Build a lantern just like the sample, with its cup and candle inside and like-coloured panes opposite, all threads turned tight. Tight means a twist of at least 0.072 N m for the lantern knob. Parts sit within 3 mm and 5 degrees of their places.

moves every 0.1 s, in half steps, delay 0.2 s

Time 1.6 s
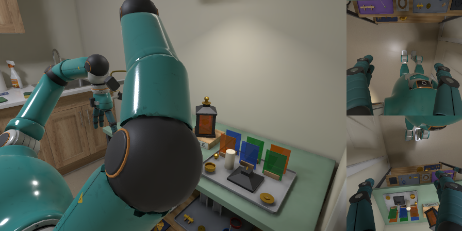C522 R485551357500600500432500573126t500425646i512574647m488574647e497529292 L440581415500600499567499426126t500575645i512426647m488426647e381540457

hold
R499496499 L500494500e504504504
R499484499e504490501 L499482499e515508511
R497468497501500499500e504476501 L499468499501500499500e520500513
R497454497e500462500 L499456499e519488509
R497444497501500499500e490452499 L499444499501500499500e519480504
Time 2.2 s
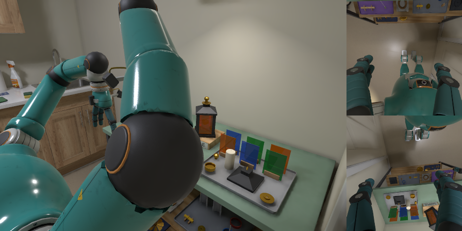C522 R484547357500600501432500573126t500425646i512574647m488574647e497526293 L440577414501600500567499426126t500575645i512426647m488426647e383541459

R497446497e487452496 L499446499e514474500
R496448493501500499500e487452491 L499452499e508470497
R490442488504500496500e484450482 L499456499e503466494
R477428478508500491500e471442473 L499454499501500499500e500464492
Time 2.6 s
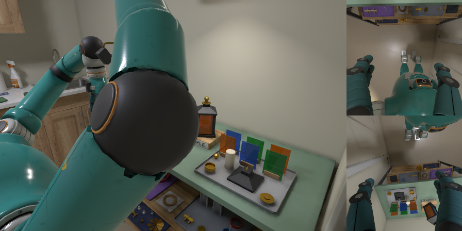C522 R483535356501600502432499573126t500425646i512574647m488574647e495516292 L440565414502600500567499426126t500575645i512426647m488426647e386535459

R469424471510500490500e465440467 L499456499e498466490
R465422467510500490500e461440463 L499460499e495466490
R463424466511500488500e460442460 L499464499e494468489
R456422462512500487500e456442456 L501464501e494470486
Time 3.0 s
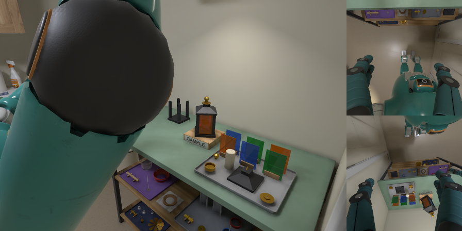C522 R477518350508599509432499573126t500425646i512574647m488574647e487503285 L439555414502600501567499426126t500575645i512426647m488426647e385528457

R456426459511500488500e457446455 L503470503499500501500e492476485
R463444466510500490500e465454459 L503484503e492484485
R482476484e481476477 L506502505497500503500e501504493
L506508505e507512501
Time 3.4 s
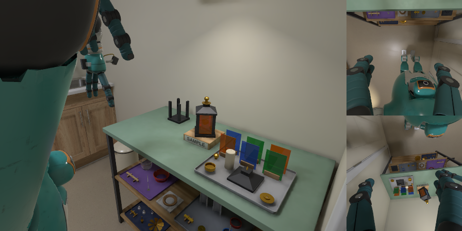C522 R468503342517597517432499573126t500425646i512574647m488574647e478491275 L439549414502600500567499426126t500575645i512426647m488426647e384522454

hold
L500494500
hold
hold
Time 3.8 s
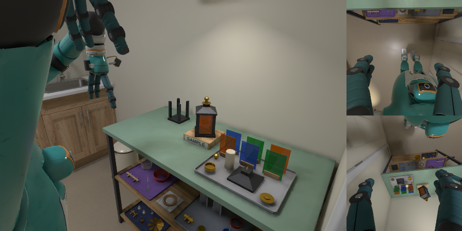C522 R469503342517597517432499573126t500425646i512574647m488574647e478491275 L441551415500600499567499426126t500575645i512426647m488426647e385524454

Le490484496
Le478466491
Le473458488
L499498499500500500500e473456485
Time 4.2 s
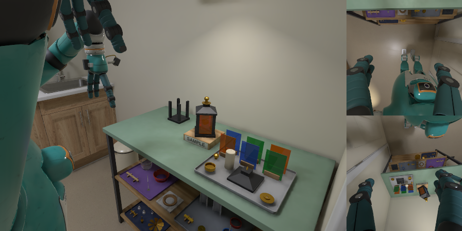C522 R468503342517597517432499573126t500425646i512574647m488574647e478491275 L440550415501600499567499426126t500575645i512426647m488426647e382521453

Le475460485
Le475458482
Le478462482
Le481470485
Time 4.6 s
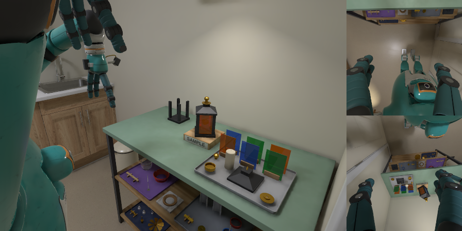C522 R468503342517597517432499573126t500425646i512574647m488574647e478491275 L440550414500600499567499426126t500575645i512426647m488426647e377512450

hold
hold
hold
hold
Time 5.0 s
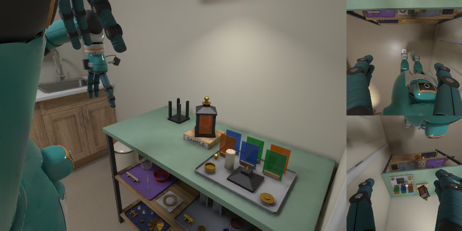C522 R468503342517597517432499573126t500425646i512574647m488574647e478490275 L440550414501600499568499426126t500575645i512426647m488426647e375508448

hold
B502501497
B506505488
L500500503 B513510477
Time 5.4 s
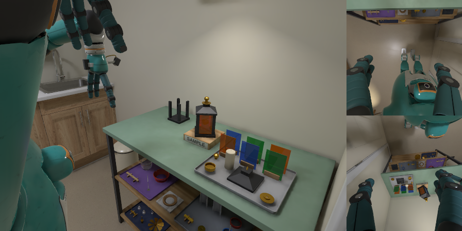C522 R468502342517597517432499573126t500425646i512574647m488574647e478490275 L441550414501600499567499426126t500575645i512426647m488426647e375508448

B520515465
B527519455
B532522445
B537525438
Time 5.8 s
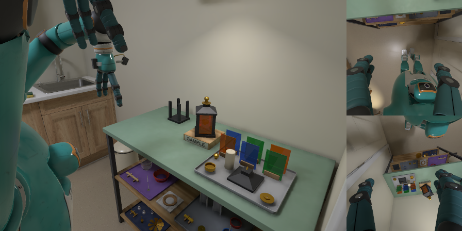C522 R471502344519597516440499580126t500425646i512574647m488574647e474490277 L450550419501600499560499420126t500575645i512426647m488426647e389508460

B540527431
B543528427
B545530424
B546530422
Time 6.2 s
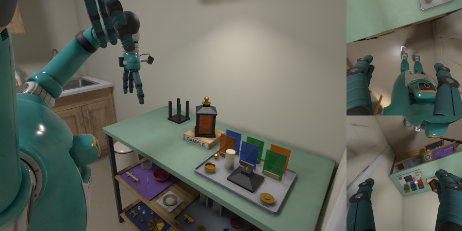C522 R477502349522597511457499590126t500425646i512574647m488574647e466490282 L472550427500600499542499409126t500575645i512426647m488426647e420508478

B545530423
B544529425
B541527430
B537525436
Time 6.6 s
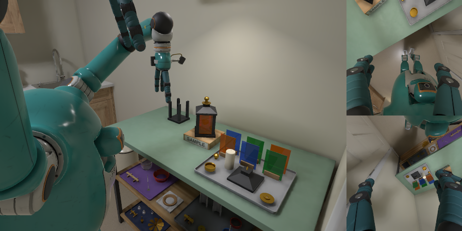C522 R485502352524597506479499598126t500425646i512574647m488574647e459490290 L499550429500600499520499402126t500575645i512426647m488426647e460508491

B532522443
B527519452
B522516462
B516511473
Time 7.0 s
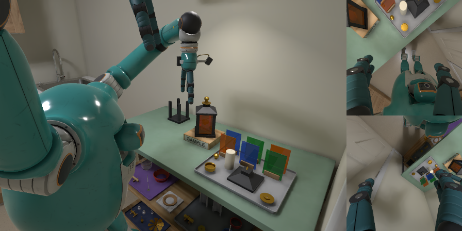C522 R492502353524597501497499600126t500425646i512574647m488574647e454490296 L519550426500600499502499400126t500575645i512426647m488426647e491508495

B509506485
hold
hold
hold
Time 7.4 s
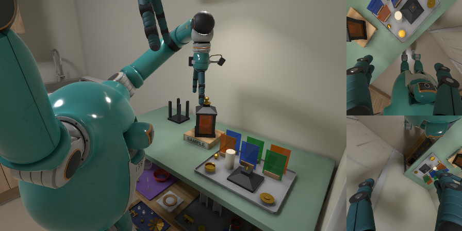C522 R494503353524597500502499600126t500425646i512574647m488574647e454490298 L525550425500600499497499400126t500575645i512426647m488426647e501508495

hold
hold
hold
hold
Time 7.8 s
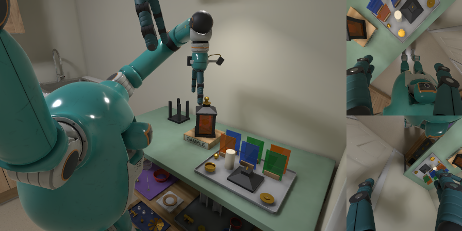C522 R493502353524597500502499600126t500425646i512574647m488574647e453490298 L524550425500600499497499400126t500575645i512426647m488426647e500508495

hold
R500500500 L500500500 E505503
E526514
E558531
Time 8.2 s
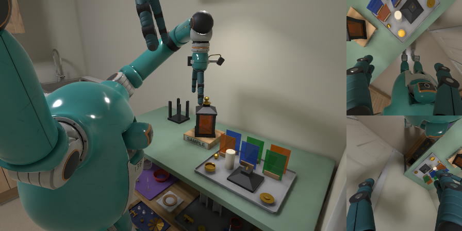C522 R493502353525597500502499600126t500425646i512574647m488574647e453490298 L524550425500600499497499400126t500575645i512426647m488426647e501508495

E589547
E609558
E611558
E593549
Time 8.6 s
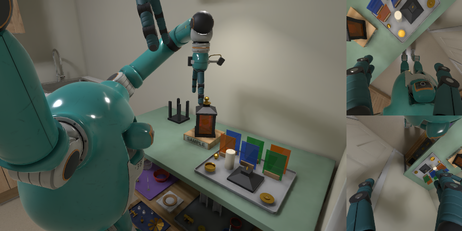C522 R494503353525597500502499600126t500425646i512574647m488574647e453490298 L524550425500600499497499400126t500575645i512426647m488426647e501508495

E560532
hold
hold
hold
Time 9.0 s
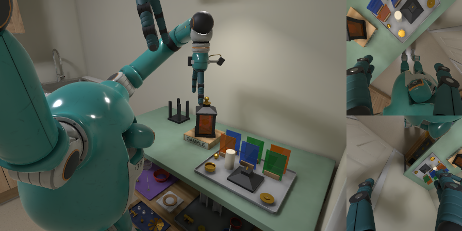C522 R494503353525597500502499600126t500425646i512574647m488574647e453490298 L524550425500600499497499400126t500575645i512426647m488426647e501508495

hold
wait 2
L504520501500502500500t500497500i500503500m500503500
L510542503500506500500t500488500i500512500m500512500
L516568505500508500500t500488500i500512500m500512500
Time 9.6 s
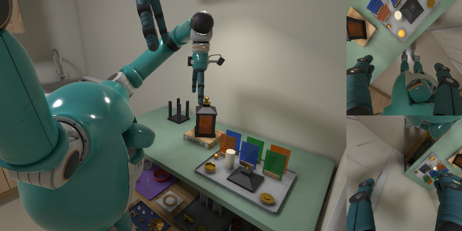C522 R494502353525597500502499600126t500425646i512574647m488574647e453490298 L524551425500600499497499400126t500575645i512426647m488426647e501509495

L521588505500510500500t500490500i500511500m500511500
L522598507500512500500t500493500i500511500m500511500
L524598508500512500500t500494500i500511500m500511500e518540509
L525598506500512500500t500495500i500511500m500511500e518540506
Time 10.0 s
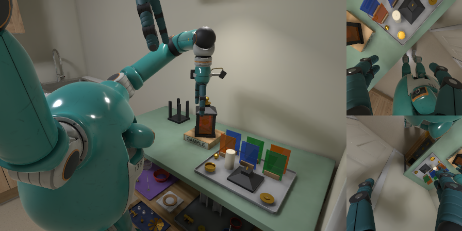C522 R494503353525597500502499600126t500425646i512574647m488574647e453490298 L528567426500600499490499401104t500562646i512440647m488440647e505517497

L524600505500512500500t500494500i500510500m500510500e520544503
L524598505500512500500t500493500i500504500m500504500
L524600505500510500500t500492500i500504500m500504500
L525598506500510497500t500499500i500501500m500501500
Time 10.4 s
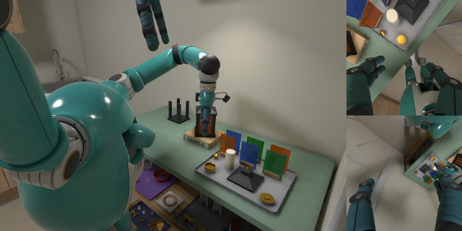C522 R493502353525597500502499600126t500425646i512574647m488574647e454491298 L534589427499600500481500402084t500554646i512453647m488453647e510526498

L522594507500512497500t500496500i500507500m500507500
L519582504500510500500t500499500i500501500m500501500
L515568503500508500500t500495500e512530494
L512548504t500491499i500505499m500505499
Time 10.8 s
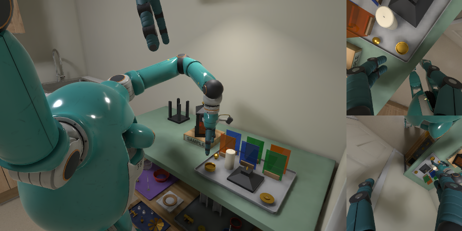C522 R494502353525597500502499600126t500425646i512574647m488574647e454491298 L539610428500600500473500404075t500549646i512457647m488457647e514538497

L508530503498504499500t500498500i500499500m500499500
L503514500t500500499
L500504500t500502500
hold
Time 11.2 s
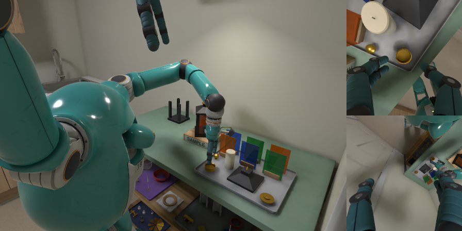C522 R494502353525597500502499600126t500425646i512574647m488574647e454491298 L541619429500600500469500405068t500544646i512458647m488458647e515541496

hold
hold
L502516501t500496500i500504500m500504500
L502534501503498500500t500495500
L500544503t500495500i500505500m500505500
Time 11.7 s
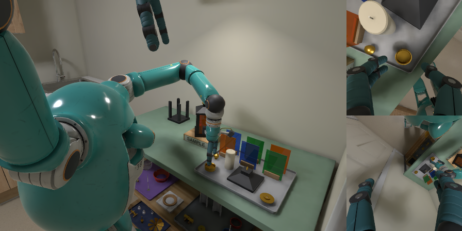C522 R493502353525597500502499600126t500425646i512574647m488574647e454491298 L541621429500600500469500405071t500544646i512457647m488457647e515542496

L502544501500500500500t500495500i500505500m500505500
L500538500t500495500i500505500m500505500
L498528499t500495500i500505500m500505500
L500514500t500495500i500505500m500505500
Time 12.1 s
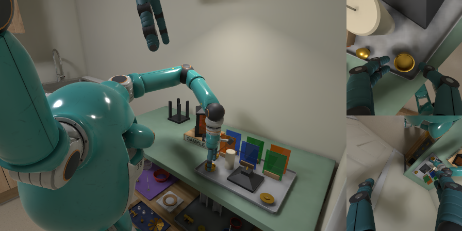C522 R494503353525597500502499600126t500425646i512574647m488574647e454491298 L541630429500600501470500405058t500538646i512463647m488463647e516547495

Lt500495500i500505500m500505500
Lt500495500i500506500m500506500
Lt500495500i500506500m500506500
Lt500495500i500506500m500506500
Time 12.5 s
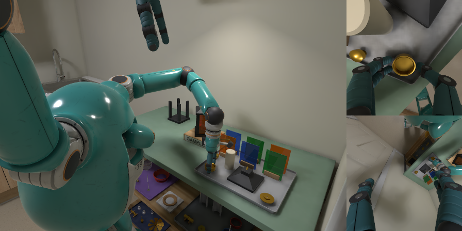C522 R494502353525597500502499600126t500425646i512574647m488574647e454491298 L541632429500600501470500405047t500532646i512468647m488468647e517548495

Lt500500499i500502500m500502500
Lt500493498i500505498m500505498
Lt500487496i500510497m500510497
Lt500481495i500513496m500513496
Lt500482495i500512497m500512497
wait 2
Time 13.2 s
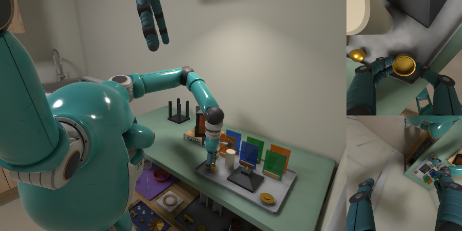C522 R494502353525597500502499600126t500425646i512574647m488574647e454491298 L541632429500600501470500405040t500530645i512472646m488472646e517548495

L500482500i500513497
L500464500
L500450500
L500446500
L501448498
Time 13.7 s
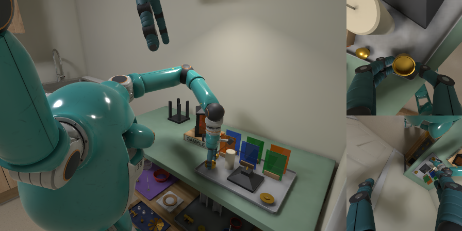C522 R494502353525597500502499600126t500425646i512574647m488574647e454491298 L541625429500600500470500405040t500529645i512472646m488472646e516545496

L500460500e493472500
L500478500
hold
hold
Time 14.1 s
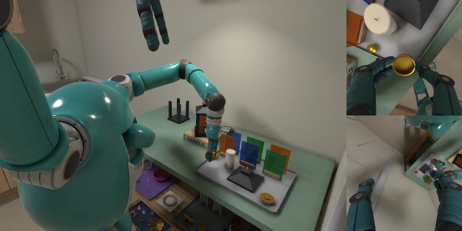C522 R493502353525597500502499600126t500425646i512574647m488574647e453490298 L542616429500600500470500405040t500529645i512472646m488472646e514539496

hold
L494478515500498500500
L484458535500494500500
L474442555500488500500
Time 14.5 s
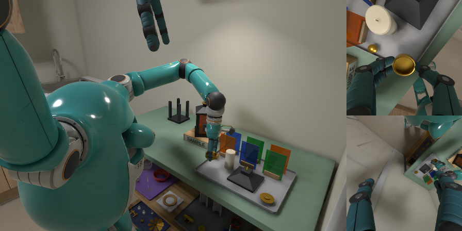C522 R494503353524597500502499600126t500425646i512574647m488574647e453490298 L541615430500600500470500405040t500529645i512472646m488472646e513538498

L466438569500482500500
L463436577500478500500
L465438578502480501500
L465440581502480501500
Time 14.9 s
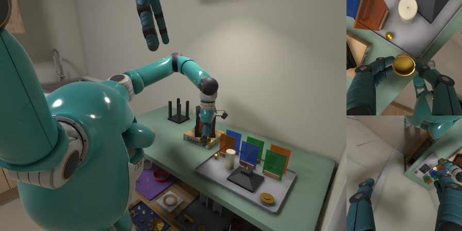C522 R494502353525597500502499600126t500425646i512574647m488574647e453490298 L534602445500600500482500402040t500529645i512472646m488472646e501532511

L465446584502480501500
L467448588502480501500
L468452591502480501500
L470458592502478501500
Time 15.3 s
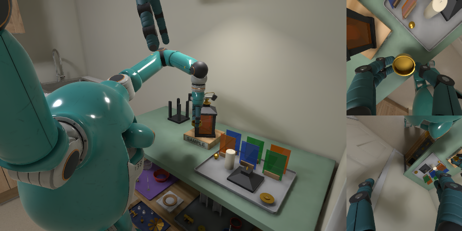C522 R494503353524597500502499600126t500425646i512574647m488574647e453490298 L527590463500600501497501400040t500529645i512472646m488472646e483528524

L470462595502478501500
L473468597502478501500
L475474598502476501500
L477480602502476501500
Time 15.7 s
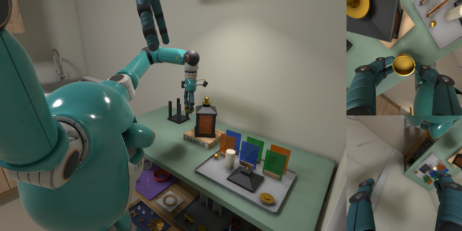C522 R494503353524597500502499600126t500425646i512574647m488574647e453490298 L520581484500600501514501401040t500529645i512472646m488472646e463528531

L478486603502476501500
L480492605502476501500
L483496604502476501500e446514505
L484502605501476498500e456512502
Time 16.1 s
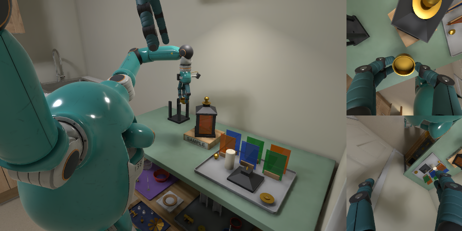C522 R494502353525597500502499600126t500425646i512574647m488574647e453490298 L515578507499600501532501405040t500529645i512472646m488472646e447529534

L487510605501476498500e464510501
L488514603503478500500e474506501
L490522602502478501500
L494526602502478501500
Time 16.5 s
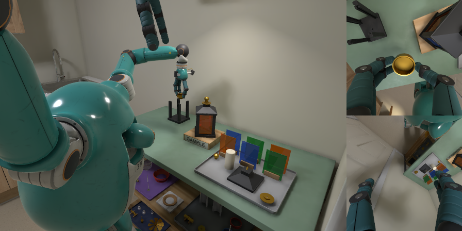C522 R493502353525597500502499600126t500425646i512574647m488574647e453490298 L512580530499600501548501412040t500529645i512472646m488472646e439532534

L497532602502478501500
L498534600503478500500
L499536596503478500500
L500536587503480500500
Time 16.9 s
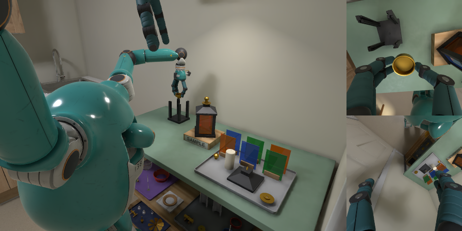C522 R494503353525597500502499600126t500425646i512574647m488574647e453490298 L511587553498600501562502422040t500529645i512472646m488472646e439532534

L503532574503484500500
L502524554501488498500
L501516536501492498500
L501508518
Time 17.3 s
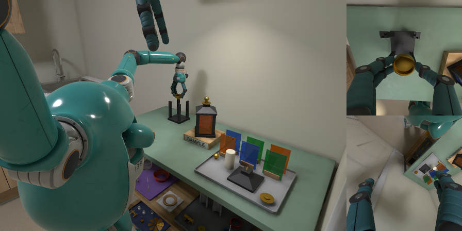C522 R494502353525597500502499600126t500425646i512574647m488574647e453490298 L511594569498600501572502430040t500529645i512472646m488472646e445532535

hold
hold
hold
hold
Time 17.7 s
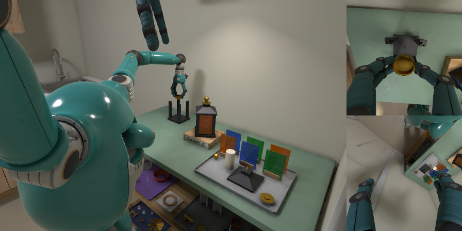C522 R494502353525597500502499600126t500425646i512574647m488574647e453490298 L511595571498600502573502431040t500529645i512472646m488472646e446532535

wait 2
L502518501
L503540502497502500500
L503568502
L502590501
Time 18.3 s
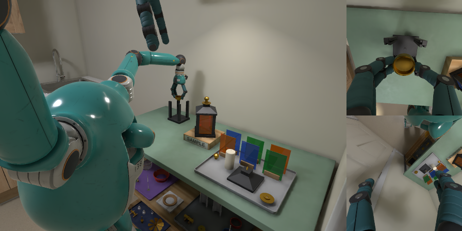C522 R493502353525597500502499600126t500425646i512574647m488574647e453490298 L512599572498600501572502431040t500529645i512472646m488472646e448532535

L498596499
L498588499
L498568499
L500548500
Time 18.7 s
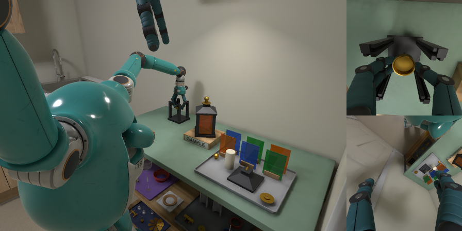C522 R494502353525597500502499600126t500425646i512574647m488574647e453490298 L512619572498600501572502431040t500529645i512472646m488472646e453535535

L500530500
L497520500
L500516500
L501516498
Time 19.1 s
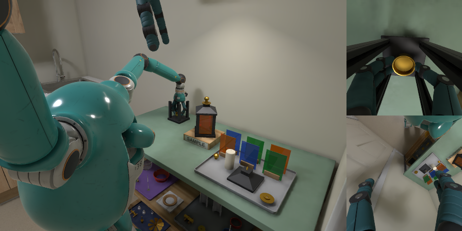C522 R494502353525597500502499600126t500425646i512574647m488574647e453490298 L512627572498600501572502431040t500529645i512472646m488472646e456536535

L500510500
hold
hold
hold
Lt500492498i500507499m500506499
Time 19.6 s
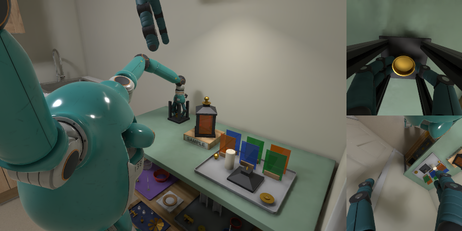C522 R494503353524597500502499600126t500425646i512574647m488574647e453490298 L512629572498600501572502431041t500530645i512472647m488472647e457537535

L500500500t500500501i500501500m500501500
Lt500501500i500499500m500499500
Lt500502500i500497500m500497500
L501500498t500503499i500496500m500496500
L500494500t500508500i500492500m500492500
L500470500t500509500i500491500m500491500
L500444500
L500418497
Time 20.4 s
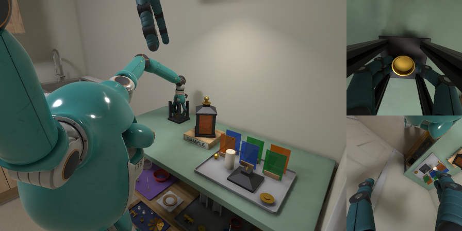C522 R494503353525597500502499600126t500425646i512574647m488574647e453490298 L512628572498600501572502431053t500536645i512466647m488466647e455536535

L499400494i500498500
L500396483
L499400464e461494499
L498418439e458500499
